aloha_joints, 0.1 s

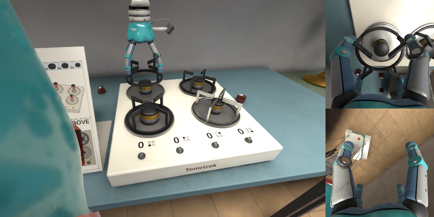R joints 91 103 -77 134 -70 86 -11, 304 -368 347, 1 1 -100, -49 -87 -1, 126, tips 0 -73 123, 72 0 123, 0 72 123, -72 0 123. L joints 26 86 -37 109 -96 79 -44, 367 474 164, -1 0 -100, 29 -96 0, 124, tips 0 70 123, 67 0 123, 0 -67 123, -69 0 123. Torso joints 533. Base. Head 52 38. Camera 130 68 340, 49 62 -61, 78 -62 0
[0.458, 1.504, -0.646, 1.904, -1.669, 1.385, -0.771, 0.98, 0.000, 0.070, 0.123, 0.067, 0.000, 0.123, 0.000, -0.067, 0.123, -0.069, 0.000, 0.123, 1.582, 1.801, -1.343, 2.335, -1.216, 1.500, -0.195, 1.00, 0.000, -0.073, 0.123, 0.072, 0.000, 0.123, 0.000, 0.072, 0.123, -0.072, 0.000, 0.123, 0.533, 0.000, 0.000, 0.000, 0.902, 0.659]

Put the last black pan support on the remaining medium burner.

[0.450, 1.498, -0.648, 1.915, -1.674, 1.372, -0.765, 0.86, 0.000, 0.038, 0.127, 0.009, 0.000, 0.118, 0.000, -0.010, 0.118, -0.010, 0.000, 0.119, 1.581, 1.803, -1.343, 2.335, -1.216, 1.499, -0.196, 1.00, 0.000, -0.073, 0.123, 0.072, 0.000, 0.123, 0.000, 0.072, 0.123, -0.072, 0.000, 0.123, 0.533, 0.000, 0.000, 0.000, 0.900, 0.658]
